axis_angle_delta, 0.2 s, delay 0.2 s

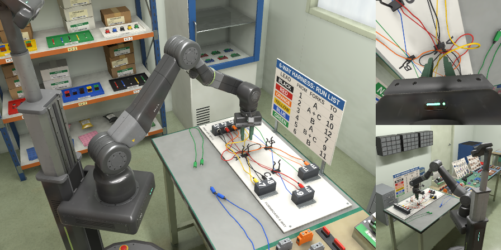R 514 411 104, 1 -1 -100, -96 -28 0, 25. Base. Camera 559 -887 1054, -19 80 -56, 98 21 -4

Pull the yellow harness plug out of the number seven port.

position: 3.5 -9.4 1.7; rotation: -0.02 0.06 1.00 8.9
